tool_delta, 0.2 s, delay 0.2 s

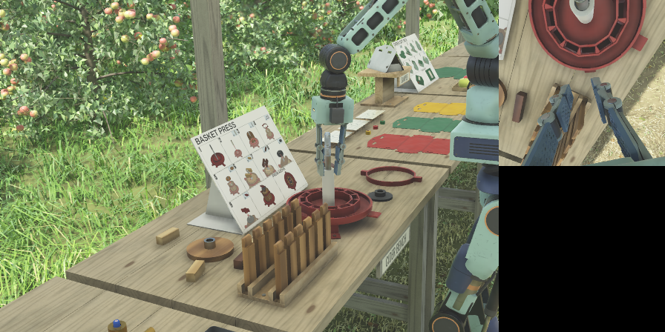R 177 512 1532, -7 100 1, 99 7 16, 32. Base. Camera 1509, -2 31 95, 100 6 0

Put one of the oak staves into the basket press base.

R443402505494500571497 B500500500
